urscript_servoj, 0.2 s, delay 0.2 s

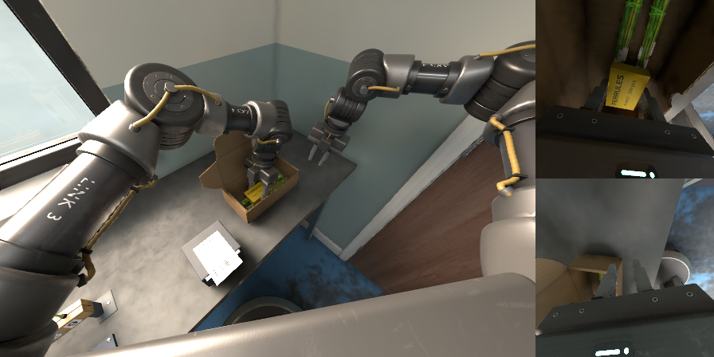R joints 107 39 -106 102 -71 10 14, 555 -248 122, 10 16 -98, -63 -75 -19, 28. L joints 103 -20 -125 65 -70 33 118, 507 -34 41, -13 17 -98, -82 -58 0, 54. Torso joints 661. Base. Head -9 49. Camera 127 -12 554, 64 -10 -76, -15 -99 0
servoj([1.8601, 0.6720, -1.8525, 1.7768, -1.2370, 0.1819, 0.2469]) # right
rq_move(189) # right
servoj([1.7989, -0.3428, -2.1756, 1.1406, -1.2272, 0.5832, 2.0578]) # left
rq_move(131) # left
set_torso([0.661])
set_base([0.000, 0.000, 0.0000])
set_head([-0.1499, 0.8622])

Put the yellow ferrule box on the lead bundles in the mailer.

servoj([1.7809, -0.3465, -2.1848, 1.1286, -1.2215, 0.5749, 2.0543]) # left
rq_move(96) # left
set_base([0.000, 0.000, 0.0001])
